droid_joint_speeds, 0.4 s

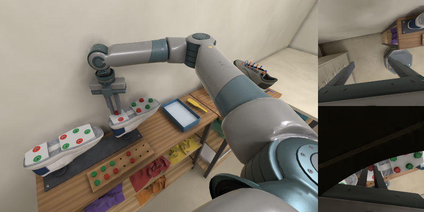R joints 92 31 -92 99 91 -89 97, 613 -131 179, 0 0 -100, -48 -88 0, 20. L joints 137 85 -119 115 100 -104 30, 427 533 296, 0 0 -100, 0 -100 0, 128. Torso joints 727. Base. Head -33 44. Camera 123 -44 648, 60 -40 -69, -55 -83 0

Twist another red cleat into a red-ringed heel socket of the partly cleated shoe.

[0.00, 0.01, 0.00, 0.01, 0.00, 0.00, -0.10, 0.73, 0.00, 0.00, 0.00, 0.00, 0.00, 0.00, 0.00, 0.00, 0.000, 0.000, 0.000, 0.000, 0.00, 0.00]
